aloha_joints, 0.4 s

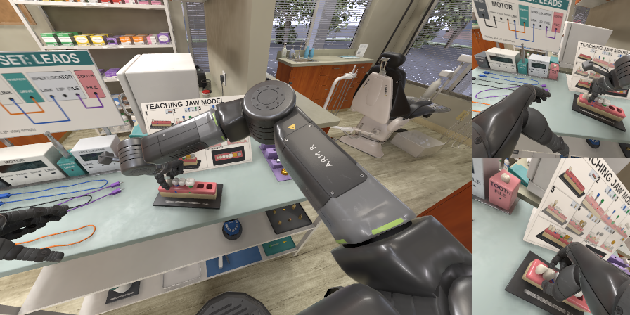R joints 107 -1 -112 83 75 -80 112, 508 60 75, -4 3 -100, 91 -41 -5, 16, tips 15 25 124, 15 65 124, 7 45 62, -10 42 56, -22 41 51. L joints 87 104 -84 141 79 -35 74, 356 267 172, 18 -68 -71, -97 -26 0, 96, tips 15 12 123, 21 -106 124, 4 -106 125, -13 -107 122, -28 -104 102. Torso joints 294. Base. Head -21 39. Camera 90 -27 513, 70 -27 -66, -35 -94 2
[1.514, 1.815, -1.458, 2.454, 1.384, -0.610, 1.292, 1.00, 0.015, 0.012, 0.123, 0.021, -0.106, 0.124, 0.004, -0.106, 0.125, -0.013, -0.107, 0.122, -0.028, -0.104, 0.102, 1.869, -0.025, -1.954, 1.450, 1.305, -1.401, 1.952, 0.16, 0.015, 0.025, 0.124, 0.015, 0.065, 0.124, 0.007, 0.045, 0.062, -0.010, 0.042, 0.056, -0.022, 0.041, 0.051, 0.294, 0.000, 0.000, 0.000, -0.359, 0.688]

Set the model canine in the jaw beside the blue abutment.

[1.514, 1.815, -1.457, 2.455, 1.383, -0.611, 1.293, 1.00, 0.015, 0.012, 0.123, 0.021, -0.106, 0.124, 0.004, -0.106, 0.125, -0.013, -0.107, 0.122, -0.028, -0.104, 0.102, 1.932, 0.015, -1.899, 1.472, 1.352, -1.451, 1.899, 0.24, 0.015, 0.021, 0.125, 0.015, 0.074, 0.126, 0.007, 0.044, 0.068, -0.010, 0.042, 0.060, -0.022, 0.041, 0.054, 0.294, 0.000, 0.000, 0.000, -0.359, 0.688]
